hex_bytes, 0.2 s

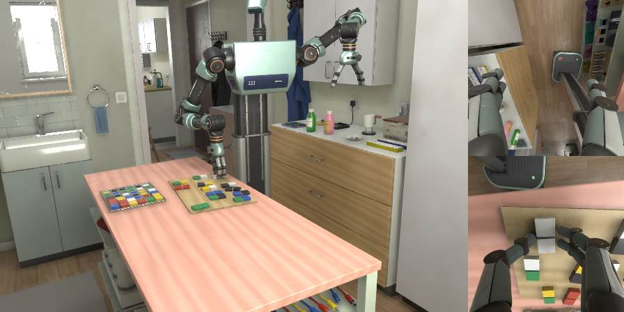R -93 538 1699, 0 100 0, 42 0 -91, 33, tips 0 -25 146, 12 26 147, -12 25 147. L 516 172 1836, 0 100 0, -95 0 -30, 126, tips 0 75 145, 12 -74 147, -12 -74 147. Base. Camera 564, -1 26 97, 100 4 0

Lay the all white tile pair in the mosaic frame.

800800800800800800CF880082F8008007DC8008007DC800800800800800800800000800800800800800800800800800800800800
